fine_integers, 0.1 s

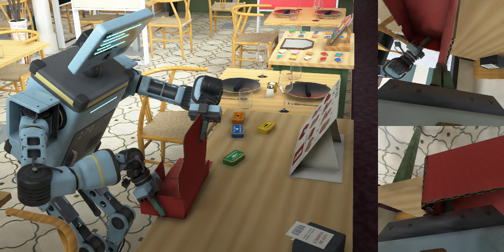R 530 -213 803, 49 7 -87, -15 99 0, 10. L 577 -8 988, 12 -76 -64, 99 15 1, 2. Base. Camera 1196 -1307 1692, -41 81 -42, 90 44 -4
52988,-21307,80314,-2044,26139,491,981,57747,-834,98784,15501,18016,-7148,238,0,0,0

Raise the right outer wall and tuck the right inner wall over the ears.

53171,-21230,78027,-2023,25969,588,916,58066,-821,98169,15587,18072,-7231,0,-1,17,1
